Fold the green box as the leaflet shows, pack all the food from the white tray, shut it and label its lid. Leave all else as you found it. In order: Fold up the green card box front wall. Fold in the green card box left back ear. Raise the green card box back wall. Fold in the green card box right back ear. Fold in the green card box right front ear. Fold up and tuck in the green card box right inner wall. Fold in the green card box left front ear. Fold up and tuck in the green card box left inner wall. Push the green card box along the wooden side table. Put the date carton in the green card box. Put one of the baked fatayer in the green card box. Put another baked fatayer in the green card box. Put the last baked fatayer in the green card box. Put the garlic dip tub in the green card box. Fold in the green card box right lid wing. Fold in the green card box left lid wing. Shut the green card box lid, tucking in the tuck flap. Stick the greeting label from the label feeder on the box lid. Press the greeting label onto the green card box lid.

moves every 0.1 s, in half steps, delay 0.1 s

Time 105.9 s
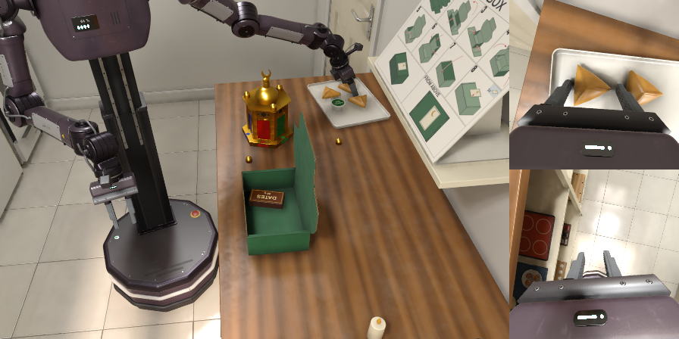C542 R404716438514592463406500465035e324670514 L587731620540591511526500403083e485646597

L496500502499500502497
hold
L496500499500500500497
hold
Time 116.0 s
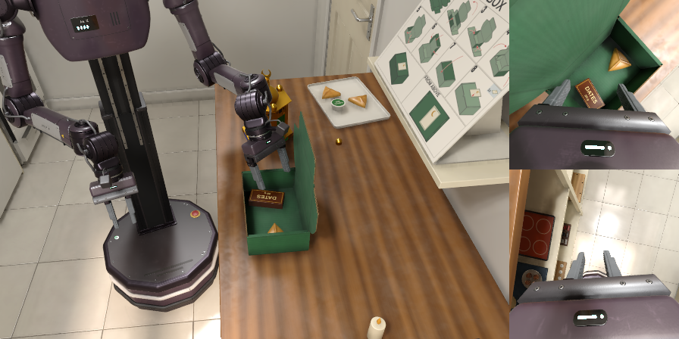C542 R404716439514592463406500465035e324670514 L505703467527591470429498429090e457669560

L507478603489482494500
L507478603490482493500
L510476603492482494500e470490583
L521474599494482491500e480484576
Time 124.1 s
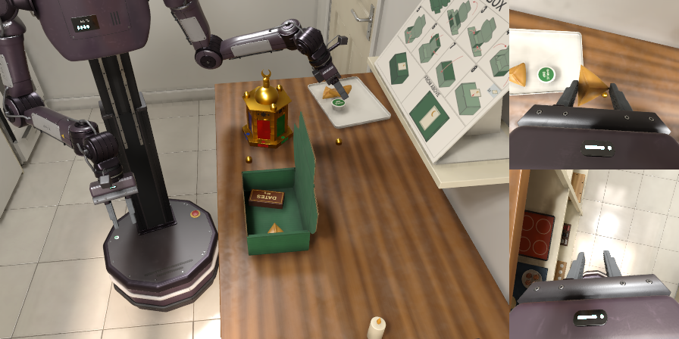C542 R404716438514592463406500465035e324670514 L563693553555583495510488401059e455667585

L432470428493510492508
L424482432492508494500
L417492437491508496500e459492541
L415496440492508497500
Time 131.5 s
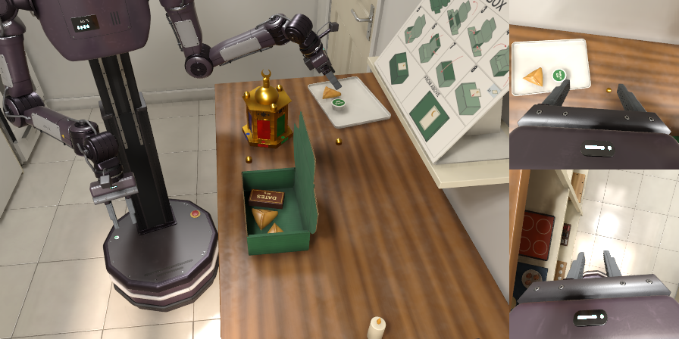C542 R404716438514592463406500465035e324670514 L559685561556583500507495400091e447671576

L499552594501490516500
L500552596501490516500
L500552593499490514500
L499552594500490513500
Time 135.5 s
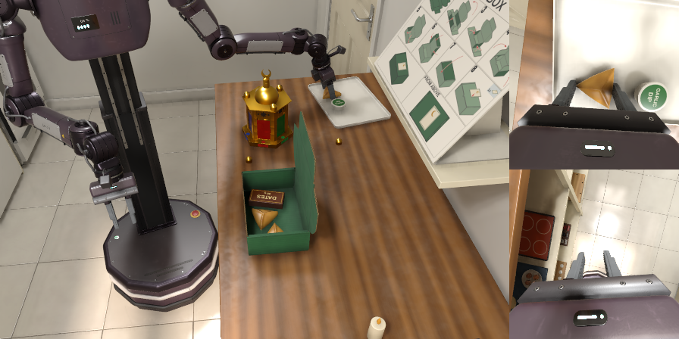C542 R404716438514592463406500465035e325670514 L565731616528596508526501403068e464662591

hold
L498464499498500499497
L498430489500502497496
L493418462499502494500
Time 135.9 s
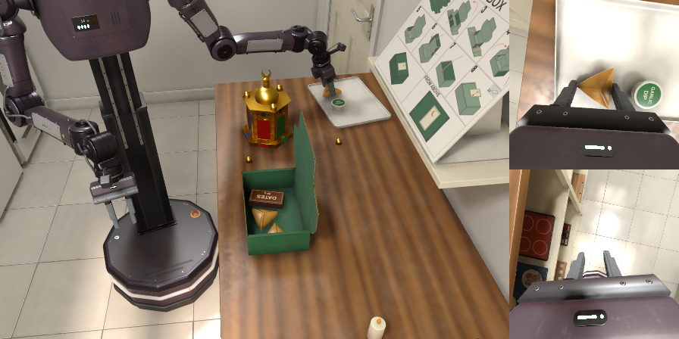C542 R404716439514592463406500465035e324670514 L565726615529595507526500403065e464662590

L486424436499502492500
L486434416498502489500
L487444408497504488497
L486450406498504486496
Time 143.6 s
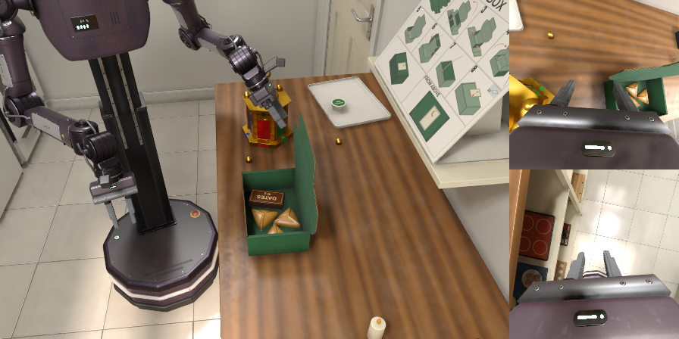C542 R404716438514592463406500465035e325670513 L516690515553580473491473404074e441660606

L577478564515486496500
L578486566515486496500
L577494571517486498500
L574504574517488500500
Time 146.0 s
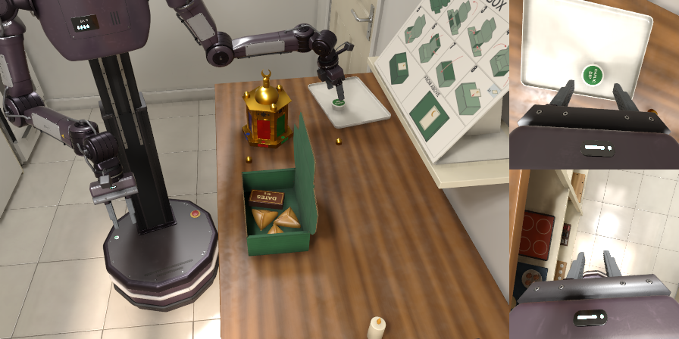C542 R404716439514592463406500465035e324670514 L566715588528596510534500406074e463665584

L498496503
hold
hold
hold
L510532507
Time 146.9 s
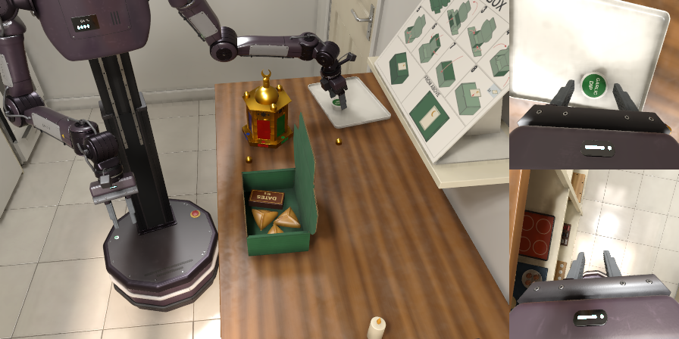C542 R404716439514592463406500465035e324670514 L570727591527596510534500406074e467662588

hold
hold
L497498500500500500497
L497498500500500500496
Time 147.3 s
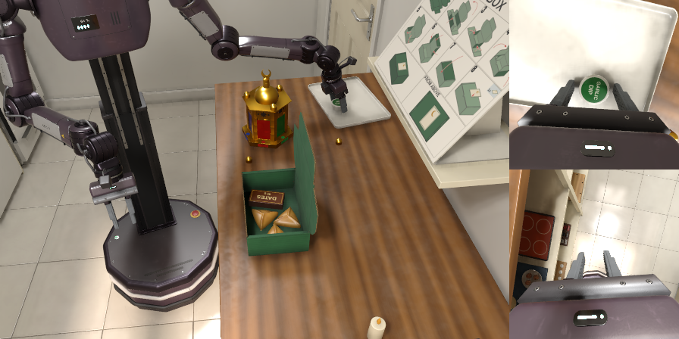C542 R404716438514592463406500465035e324670514 L571730591528596510534500406074e468661588

hold
hold
hold
L497498500500500500497
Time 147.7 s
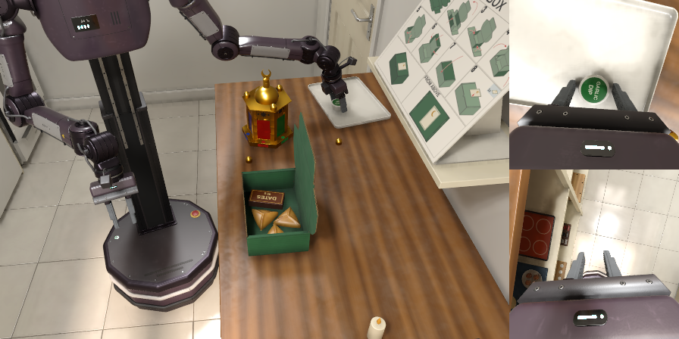C542 R404716438514592463406500465035e324670514 L571730591527596510534500406070e468661588

hold
L499498502500500500497
hold
L497496500500500500497
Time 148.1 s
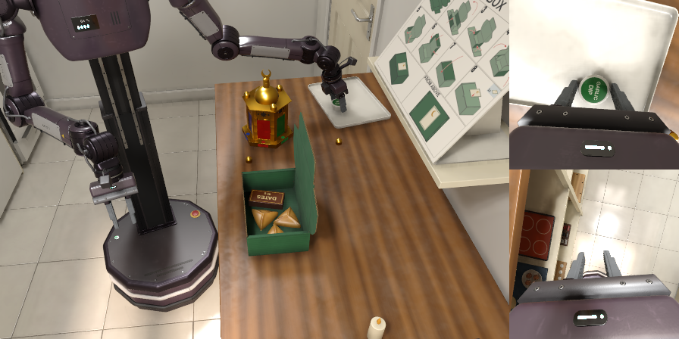C542 R404716438514592463406500465035e324670514 L571730591527596510534500406064e468661588

hold
L496498502500500500497
hold
L499498502498500499497
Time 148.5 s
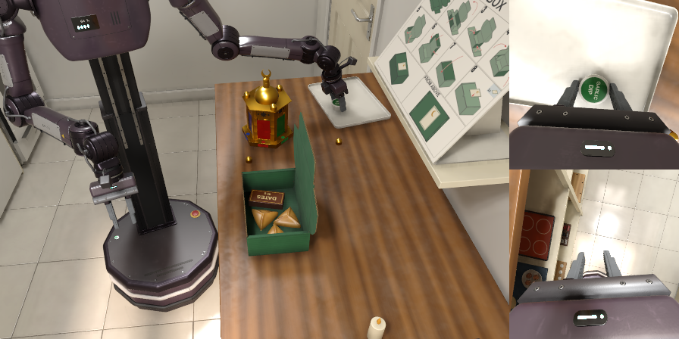C542 R404716438514592463406500465035e324670514 L571730591527596510534501406058e468661588

hold
L497498500500500500497
hold
hold
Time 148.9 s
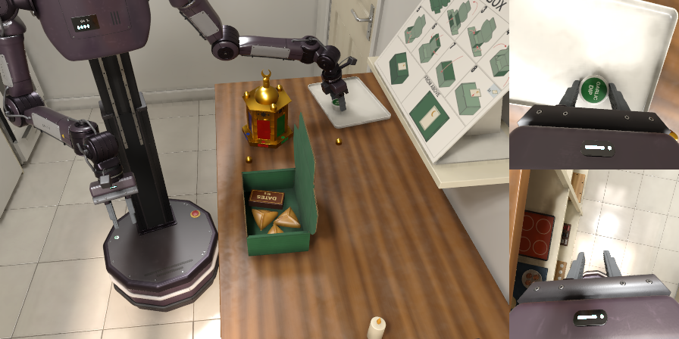C542 R404716438514592463406500465035e324670514 L571730591527596510534500406053e468661588

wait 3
L497498500
L496498499
hold
hold
L497498500
hold
L498492499
L497464498
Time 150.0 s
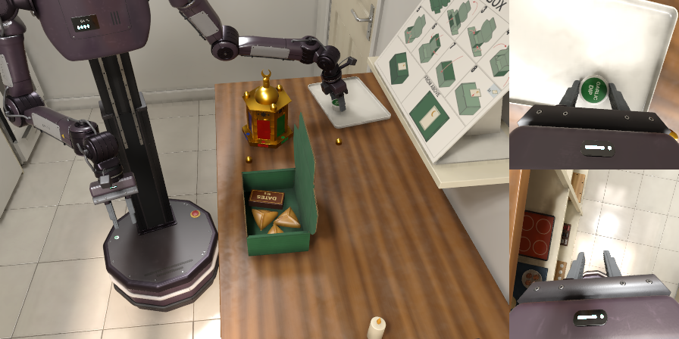C542 R404716438514592463406500465035e324670514 L570730591527596510534500406053e468661588

L496430492501500496500
L488414473501498488500e474514495
L481414453503494482500
L479420439504492478500
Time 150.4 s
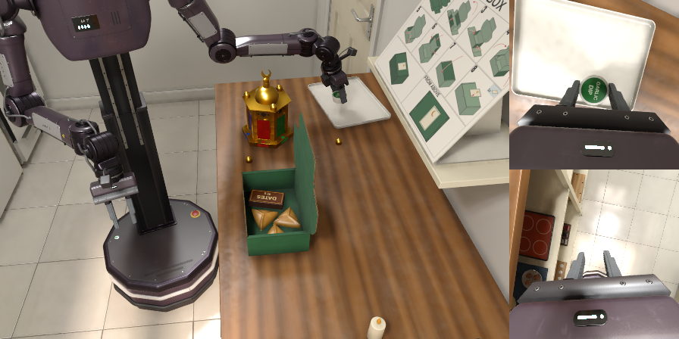C542 R404716438514592463406500465035e324670514 L570718587531594511535499406053e464663587

L477426427504492475500
L475430423505492474500
L475434423505494474500
L468438423505500476500
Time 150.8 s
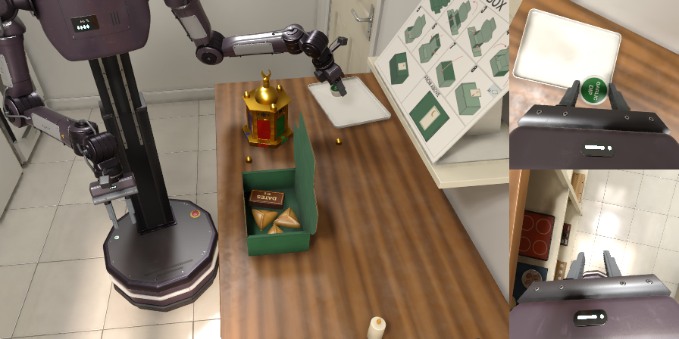C542 R404716438514592463406500465035e324670514 L565701572547587517540496408053e455665591

L461444423506508479500
L454454422506520485500
L448464426507530490500
L446468429509534492500
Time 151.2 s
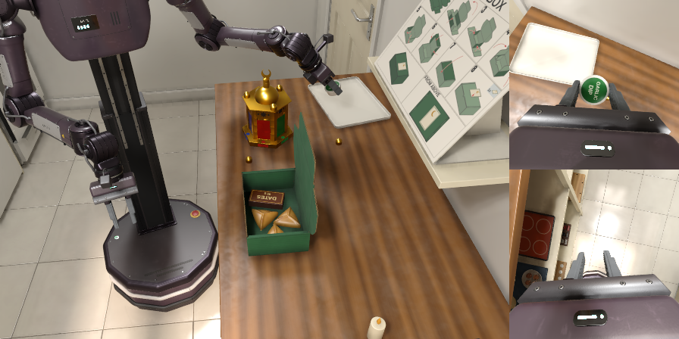C542 R404716439514592463406500465035e324670514 L557689554561577517533494406053e455659604

L449472431509536492500
L451472433508536493500
L450472434508536493500
L448474433509534492500
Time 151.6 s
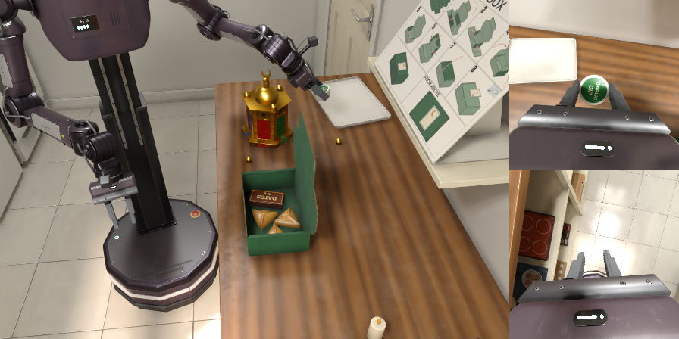C542 R404716438514592463406500465035e324670514 L545683538569573504507499400053e458653611

L448474433510534493500
L447472435509534494500
L447472435508534493500
L446472432508536493500
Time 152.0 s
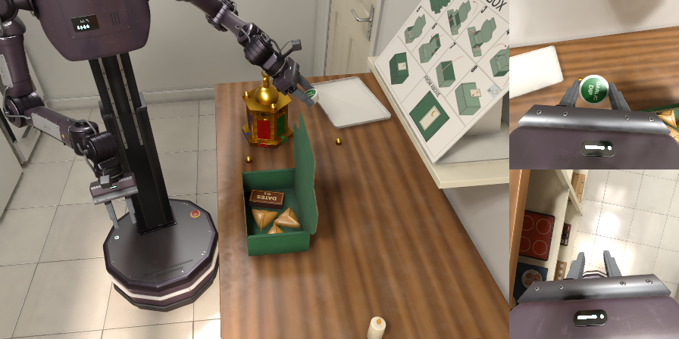C542 R404716438514592463406500465035e324670514 L534677523572569491481507402053e466647614

L445474431509536494500
L439478428506534499500
L433484429502534507500
L429492431502532514500
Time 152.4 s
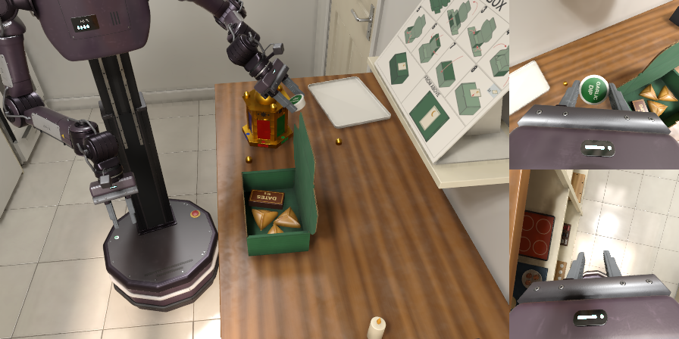C542 R404716438514592463406500465035e324670514 L522672508570568476456514411053e472647609

L428498433501530518500
L428500433501530521500e369588365
L431504435501530521500e370562357
L437514437501530521500e389530371
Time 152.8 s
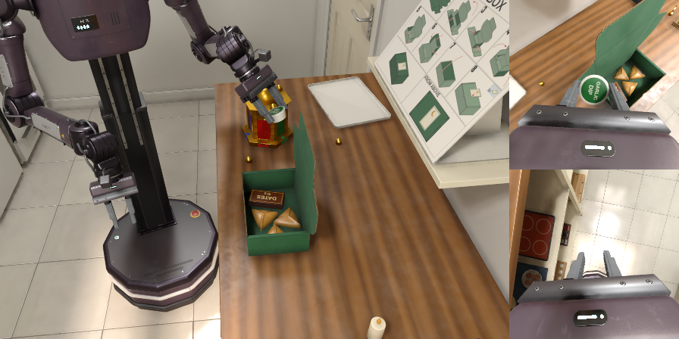C542 R404716439514592463406500465035e324670514 L507671492552576462434508425053e448668587

L446528442504530521500
L468554453510530517500
L492582464516528512500
L506596469518528509500
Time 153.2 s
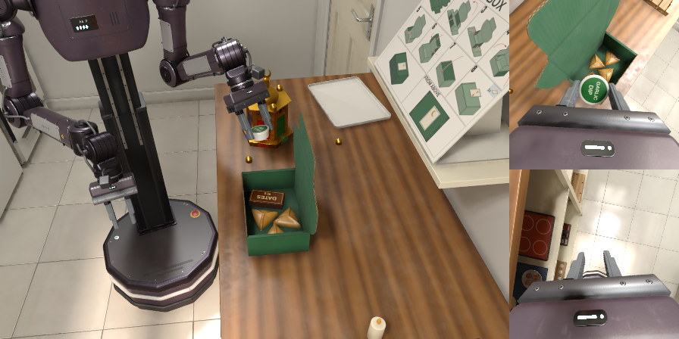C542 R404716438514592463406500465035e324670513 L496678479530584456418499442053e429671563

L515600474517528508500
L515600474517526508500
L511590476517524508500
L504554488509514504500
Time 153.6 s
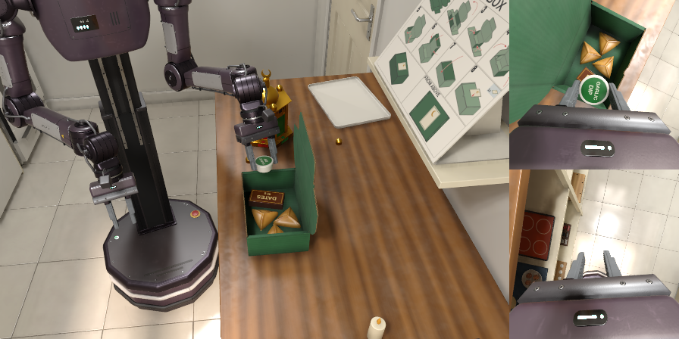C542 R404716438514592463406500465035e324670514 L498701472516592463408500461053e436671557

L500516500503504500500
hold
L498494503
hold
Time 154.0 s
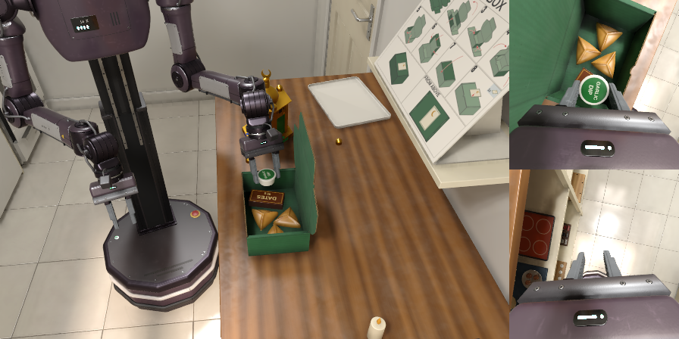C542 R404716438514592463406500465035e324670514 L499708470512593466405500467053e440671556

hold
L500498500
L500498500
hold
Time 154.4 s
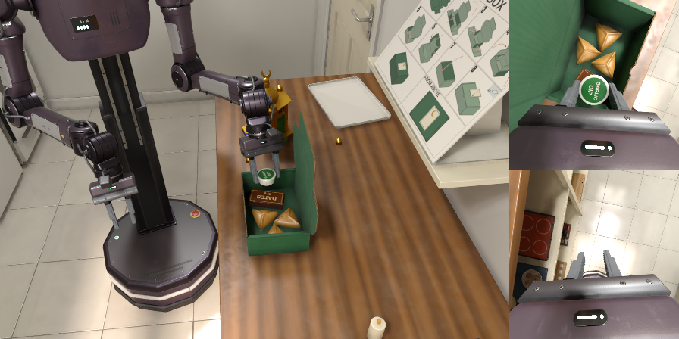C542 R404716438514592463406500465035e324670514 L499708470512593466406500467053e440671556

hold
hold
L499526502503500502500
L499552502508500503500
L499558502509500502500
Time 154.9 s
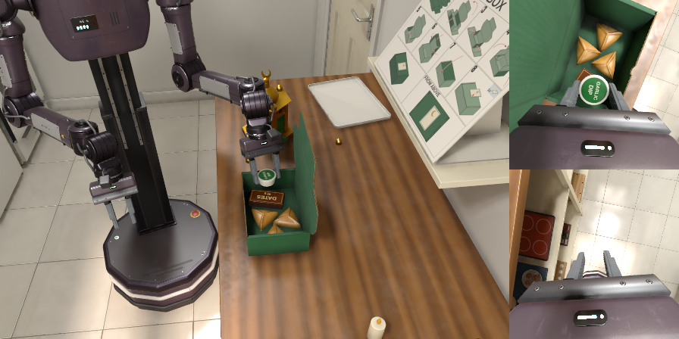C542 R404716438514592463406500465035e324670514 L499710470511594467405500467053e441671556

L499552502506500502500
L498542503503500502500
L498530503502500501511
L496516502
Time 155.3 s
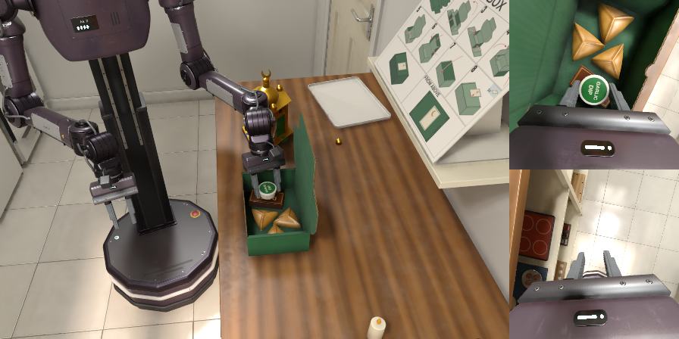C542 R404716438514592463406500465035e324670514 L500722470509596472406500467053e447671559

hold
hold
hold
hold
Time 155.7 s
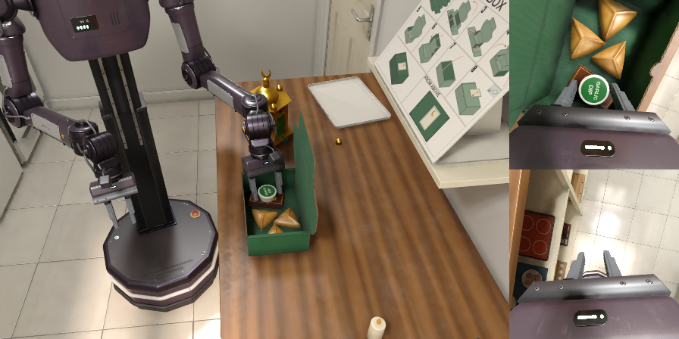C542 R404716438514592463406500465035e324670514 L499725470509596473405500467064e448671560

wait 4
L498498503
hold
hold
hold
R492480517491496496500 L497462500
R487462533482492494500 L493428502498500499500
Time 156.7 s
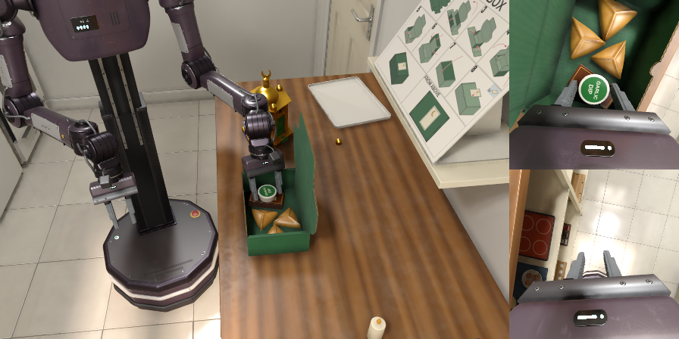C542 R404716438514592463406500465035e324670514 L499725470509596473405500467064e447671560

R484456541479492491500 L476418512497498498500
R484458538480492490500 L454428521494496495500
R489474524 L435450529489494494500
L425474536486494495500
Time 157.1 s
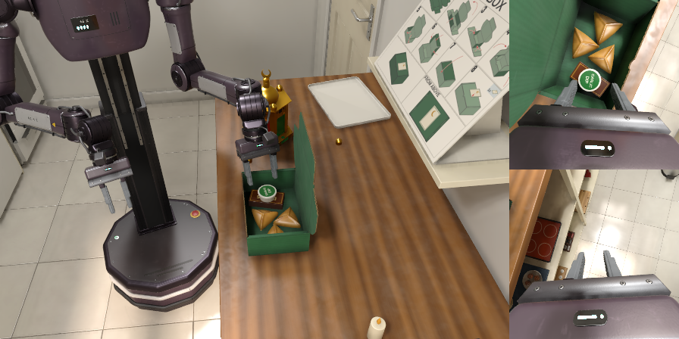C542 R402707446522585451409500459035e308667512 L495709472512595470406501466064e438671559

L421488535485492494500
L419492531485492494500
L417498527485494494500
L416502524486494495500e623450606
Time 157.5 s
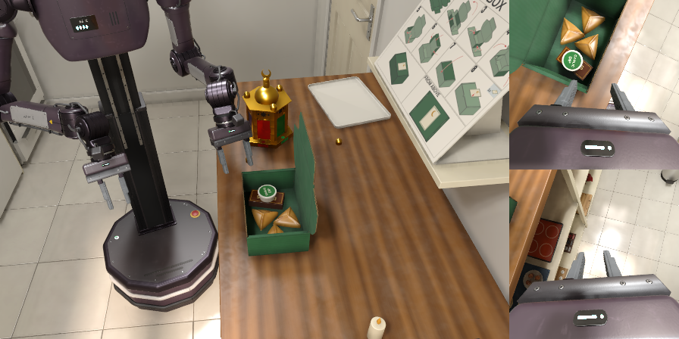C542 R401706447523584451409501459035e307666511 L477705479519590461408501460064e437670583

L423504522488494496500e623446563
L434504518488494496500e614450519
L441504515490496497500e608458484
L444504515490496497500e595468454
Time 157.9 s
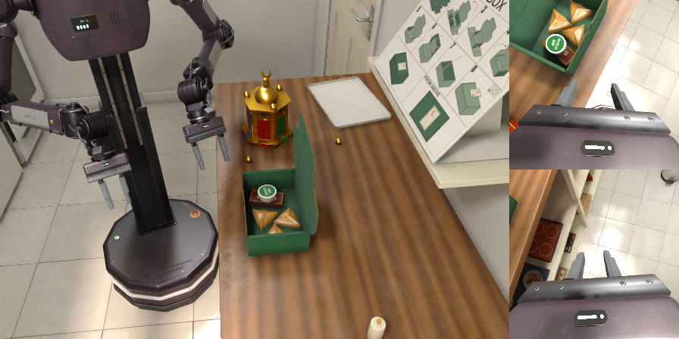C542 R401706447523584451409500459035e307666512 L461705484524585453410501456064e465658598

L446506515491494496500e565486434
L448510519492494497500e527506428
L451510518492496497500
L470506513
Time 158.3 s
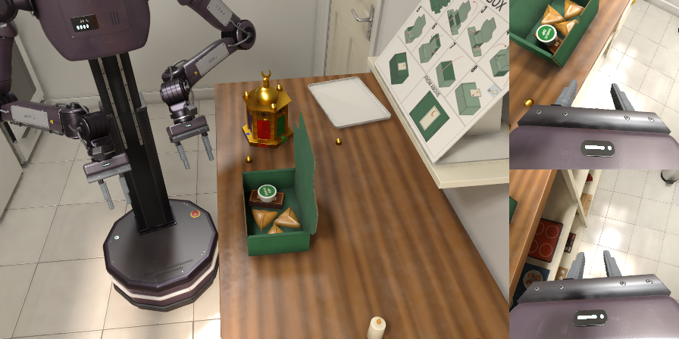C542 R401706447523584451409500459035e307666512 L449707487528581448412500453064e480655586

hold
hold
hold
hold
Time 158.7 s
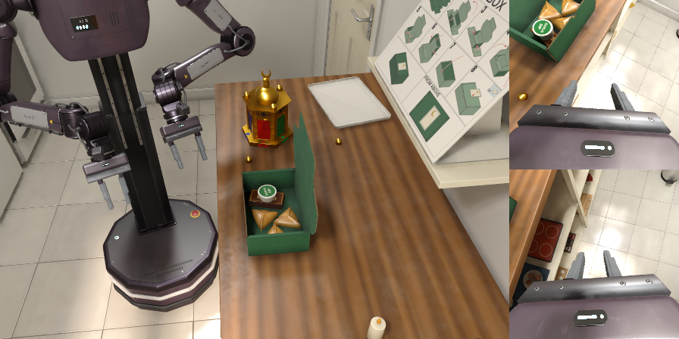C542 R401706447523584451409501459035e307666512 L446708488529580447412500452064e480656582

hold
R499494502 L499492502
R499480502e498480496 L499480502e500484493
R499466502e500464497 L499468502e499468494
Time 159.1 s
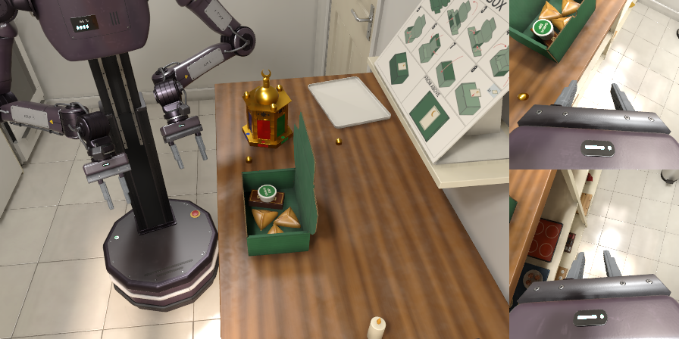C542 R401706447523584451409501459035e307666512 L446707488529580447412500452064e480656581

R499466502e502462501 L496464502e497464498
R499478504e503474502 L498476503500500500500e497476498
Re502490501
R499498502 L499498502
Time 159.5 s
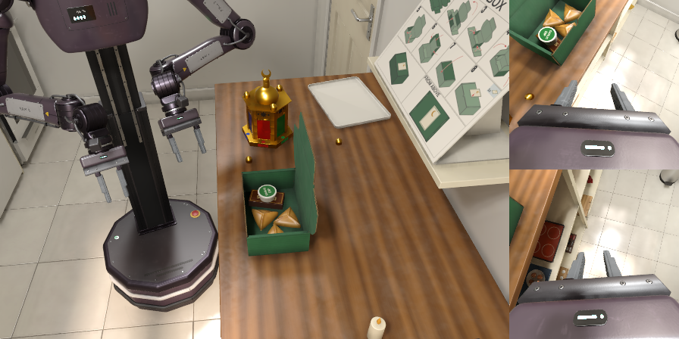C542 R401699447523584451409501459035e307659511 L446701488529580447412500452064e480649581

hold
hold
hold
B501499501
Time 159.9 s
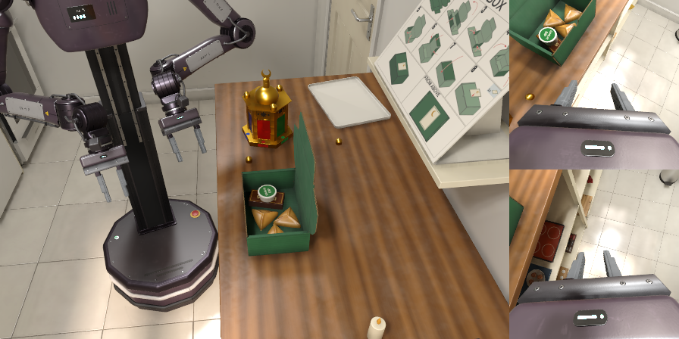C542 R401699447523584451409501459035e307659511 L446701488529580447412500452064e480649581

B503496506
B507491513
B511485521
B516479529
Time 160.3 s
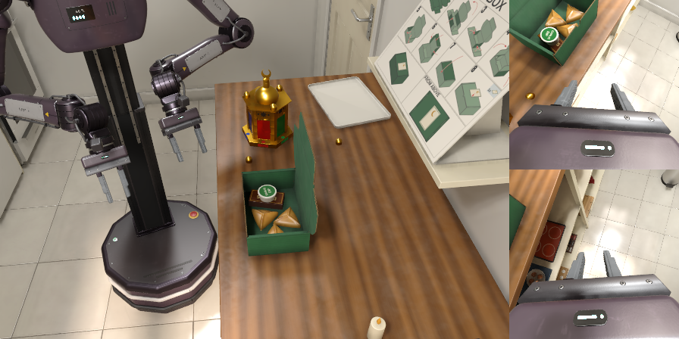C542 R403699445524584451410500456035e307659508 L447701488530580448414500449064e478649581

B520474537
B524470544
B528466550
B531462555
